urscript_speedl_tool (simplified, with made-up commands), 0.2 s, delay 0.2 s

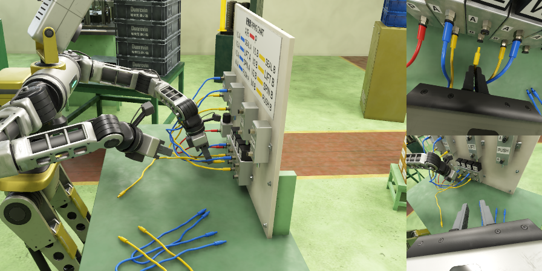R -90 477 1009, 53 51 68, 79 0 -61, 26. L 43 678 1363, 39 92 5, 11 1 -99, 5. Base. Camera 758, 1 39 92, 100 -3 0

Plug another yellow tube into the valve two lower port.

right: speedl(in_tool([0.000, 0.000, 0.000, 0.00, 0.00, 0.00]), a=5)
right: rq_move(194)
left: speedl(in_tool([0.000, 0.000, 0.000, 0.00, 0.00, 0.00]), a=5)
left: rq_move(255)
set_base([0.000, 0.000, 0.00])
